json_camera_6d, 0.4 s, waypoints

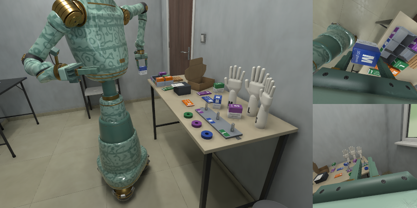R -242 -135 662, 100 -4 -6, -4 42 -91, 20. L -131 -351 1567, 9 94 34, 88 -24 42, 72. Base. Camera 525, -5 -90 -43
{"right": {"position": [-0.242, -0.135, 0.662], "rotation": [-0.057, -0.909, -0.414, -0.037, 0.416, -0.909], "gripper": 0.020}, "left": {"position": [-0.131, -0.351, 1.567], "rotation": [-0.474, -0.260, 0.841, 0.876, -0.237, 0.420], "gripper": 0.072}, "base": [0.000, 0.000, 0.000]}

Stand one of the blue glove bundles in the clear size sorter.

{"right": {"position": [-0.242, -0.135, 0.662], "rotation": [-0.056, -0.908, -0.414, -0.037, 0.417, -0.908], "gripper": 0.020}, "left": {"position": [0.008, -0.385, 1.625], "rotation": [-0.332, -0.293, 0.897, 0.940, -0.184, 0.288], "gripper": 0.070}, "base": [0.000, 0.000, 0.000]}
